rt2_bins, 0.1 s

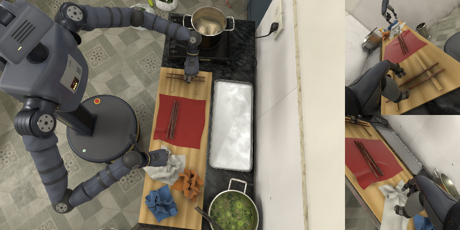R 502 -237 852, 0 0 -100, 93 38 0, 28, tips 15 16 124, 15 77 125, 7 43 74, -10 41 66, -22 39 60. L 582 236 796, 1 -5 -100, -5 100 -5, 41, tips 15 -18 124, 24 -75 125, 6 -75 125, -10 -40 66, -21 -39 60. Base. Camera 577 -389 2007, -4 30 -95, 99 14 1

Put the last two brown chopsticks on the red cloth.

0 128 128 128 128 128 128 180 128 128 128 128 128 128 128 128 128 128 128 128 128 128 128 128 128 126 129 128 127 144 128 128 128 128 128 128 128 128 128 128 128 128 128 128 128 128 128 128
